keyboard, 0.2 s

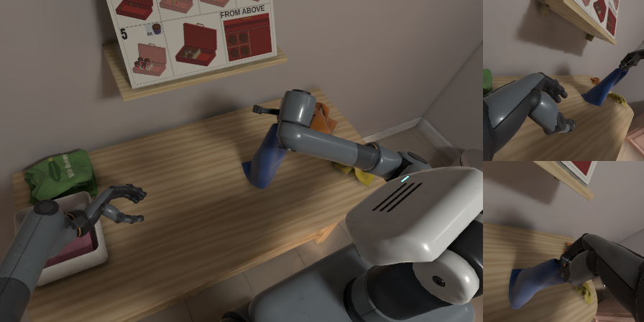R 187 693 626, 1 100 3, 24 -3 97, 0, tips 18 44 121, 25 59 124, 6 57 123, -13 53 121. L -194 783 394, 86 50 11, 13 1 -99, 49, tips 17 -14 124, 27 -80 125, 6 -80 125, -16 -80 121. Base. Camera 1757, 8 81 58, 100 -10 0

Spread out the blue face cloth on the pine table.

R> a15 r18 s15 i1 q6
